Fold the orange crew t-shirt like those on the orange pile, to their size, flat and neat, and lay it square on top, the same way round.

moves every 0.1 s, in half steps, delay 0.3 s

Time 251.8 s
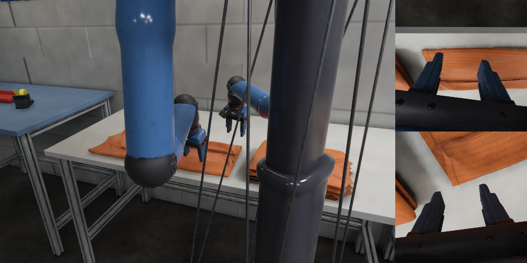C523 R538625536505598521415492553055e566567449 L496618473510592538413489548054e474566372

R492520506503492495500 L537528532504494492500
R494520505503492495500 L537530532502494493500
R494520505503490495500 L537532532502494493500
R494518505503490495500 L534532529502496493500
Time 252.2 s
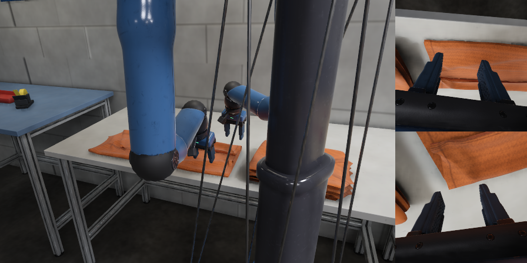C523 R537630537508597524412495547055e566567451 L504625481513591540410493544054e475567380

R494516505502492493500 L533530524502496493500
R495514504500494494500 L529526522502496493500
R495512504503496497500 L524522519500496494500
R497510503503496497500 L519518513502496496500
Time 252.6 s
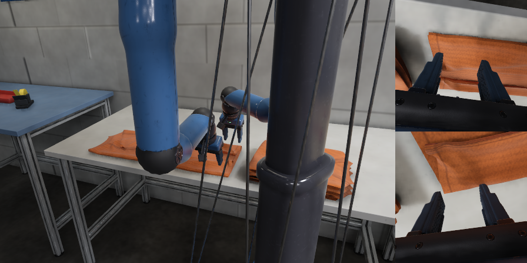C523 R535634538511596527409499541055e565567452 L512632487516589542408497540054e477568388

R498508501500496497500 L515514508
R498504501 L508506506500500497500
hold
L499500498500500500500
